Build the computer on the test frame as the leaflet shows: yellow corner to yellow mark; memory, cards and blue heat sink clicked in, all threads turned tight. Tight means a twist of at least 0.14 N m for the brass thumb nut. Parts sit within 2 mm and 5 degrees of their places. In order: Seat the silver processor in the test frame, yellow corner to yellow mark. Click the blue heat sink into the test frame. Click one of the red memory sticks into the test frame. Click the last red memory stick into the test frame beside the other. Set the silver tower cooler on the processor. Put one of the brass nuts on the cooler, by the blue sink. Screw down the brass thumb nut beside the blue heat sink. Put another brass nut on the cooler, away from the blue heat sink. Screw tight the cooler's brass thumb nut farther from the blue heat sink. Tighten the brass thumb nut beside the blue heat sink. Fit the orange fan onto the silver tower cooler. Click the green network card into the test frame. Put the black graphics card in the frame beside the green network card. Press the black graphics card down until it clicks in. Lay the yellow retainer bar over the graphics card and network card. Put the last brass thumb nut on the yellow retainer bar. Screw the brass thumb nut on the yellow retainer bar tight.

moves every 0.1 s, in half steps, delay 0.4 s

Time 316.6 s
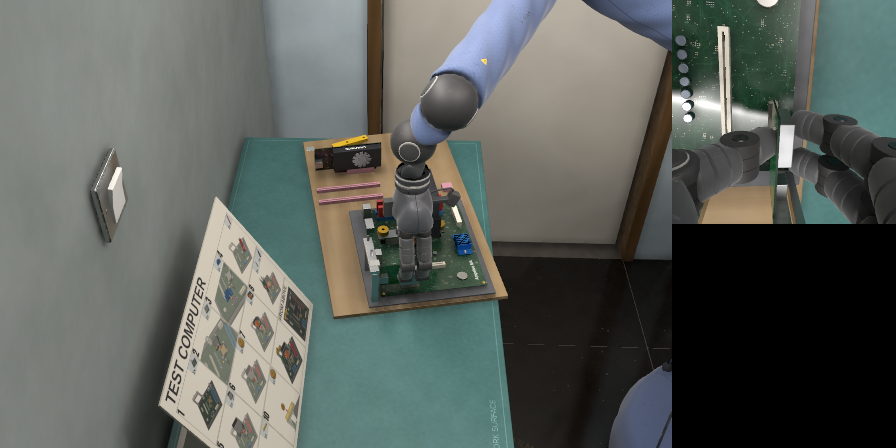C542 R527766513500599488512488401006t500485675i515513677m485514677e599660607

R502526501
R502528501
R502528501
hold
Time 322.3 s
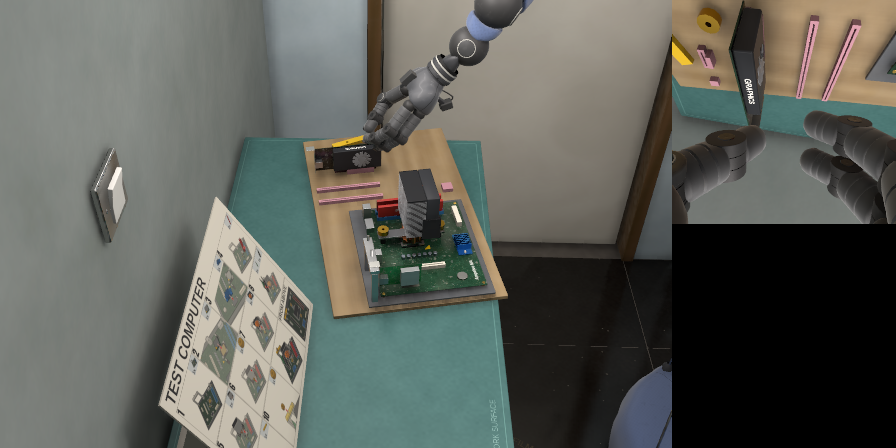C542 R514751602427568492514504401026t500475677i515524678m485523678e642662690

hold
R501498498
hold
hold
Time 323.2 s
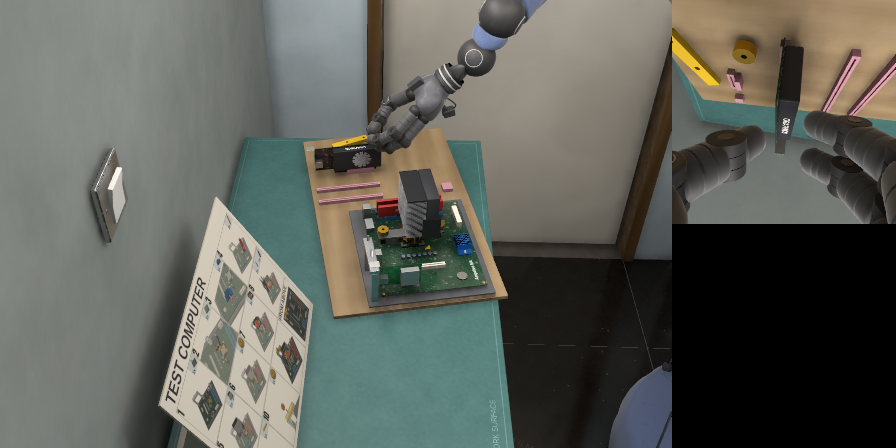C542 R515758608424564493514506401026t500475677i515524678m485523678e645671697

hold
R501512498
R501530498
R502542501499500502500
R502540501e493544517
R503532500e493544517
R502520497500500500500e492540514
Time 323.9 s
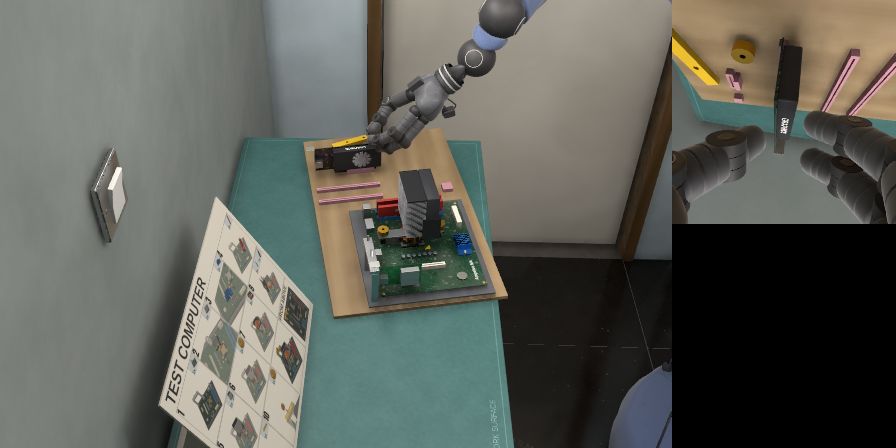C542 R515760608424564493514506401026t500475677i515524678m485523678e643673697

R502506497e497526510
hold
hold
R502496497
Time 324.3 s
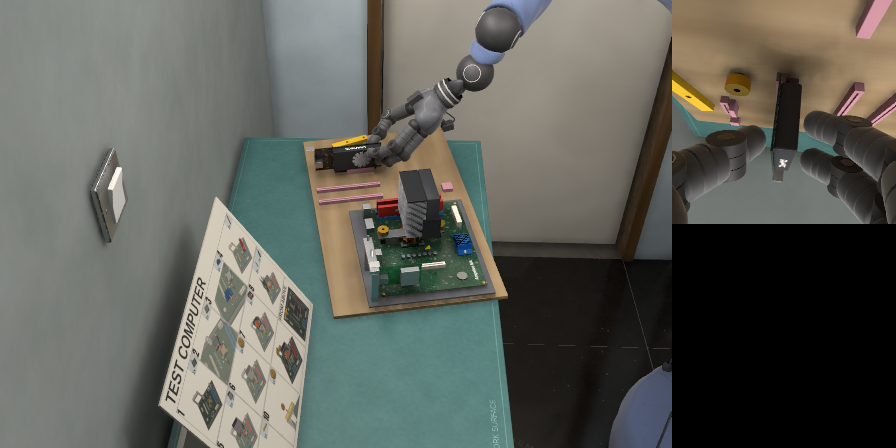C542 R515768608423564493514505401026t500475677i515524678m485523678e642680700

Rt500504500i500495500m500496500
Rt500505500m500495500
Rt500505500i500494500m500495500
Rt500505500i500494500m500495500
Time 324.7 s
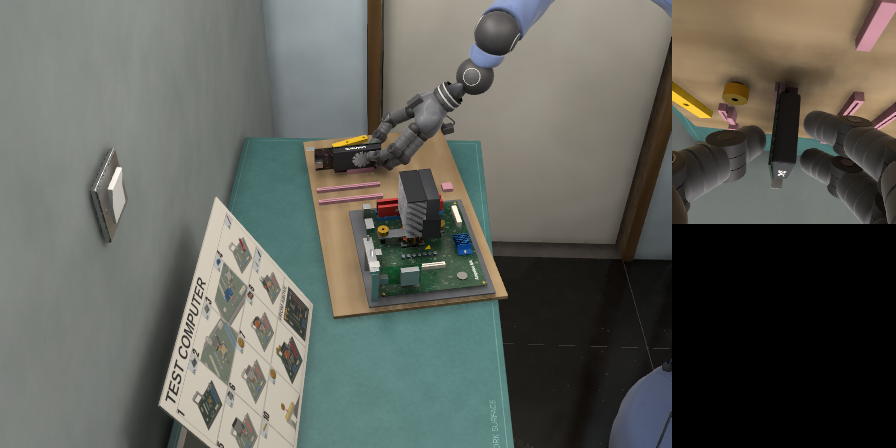C542 R515769608424564493514505401026t500475677i515524678m485523678e642681700

Rt500501500i500494500m500495500
Rt500499500i500500499m500495500
Rt500508497i500493497m500495498
Rt500523490i500483493m500486494
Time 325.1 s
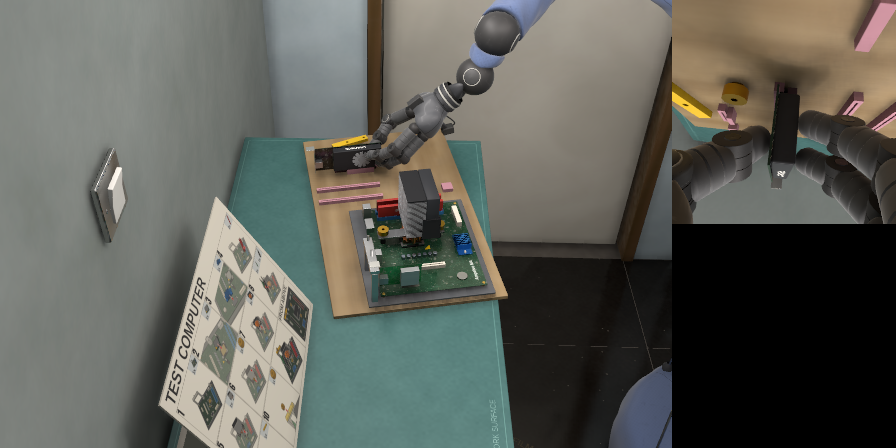C542 R515769608424564493514505401016t500480677i515519679m485518678e642681700

Rt500535482i500473488m500477488
R501496498t500536479i500470486m500473486
Rm500472486
Rt500535480
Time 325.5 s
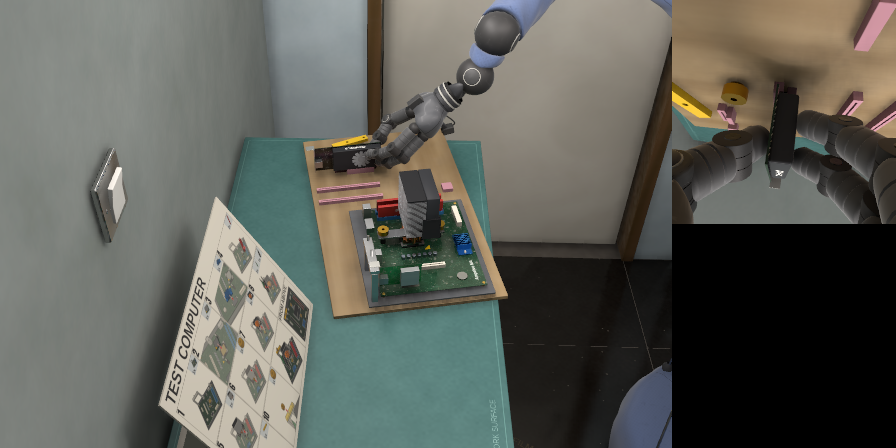C542 R515769608424564492514505401013t500481676i515517678m485516678e642681700

hold
hold
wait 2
R503496500
hold
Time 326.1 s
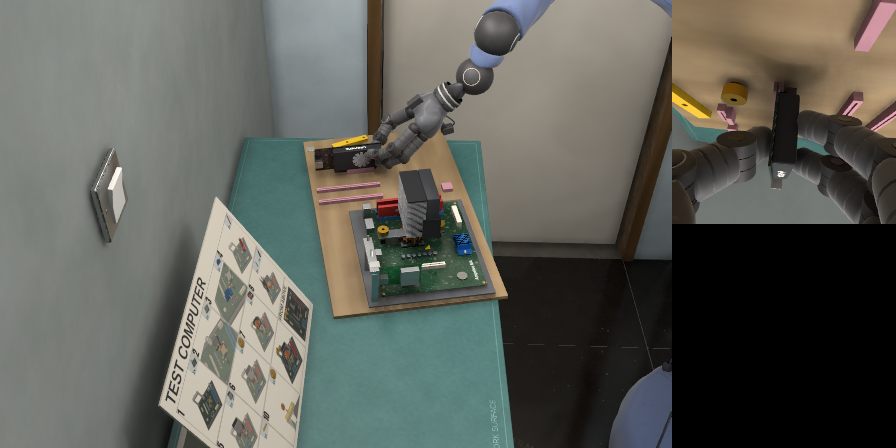C542 R515769608424564492514505401011t500483676i515517678m485516678e642681700

hold
R503468500
R501438498
R505408494e518462496
R509396484e517450487
R518396461e509444477
R527412438e497446466
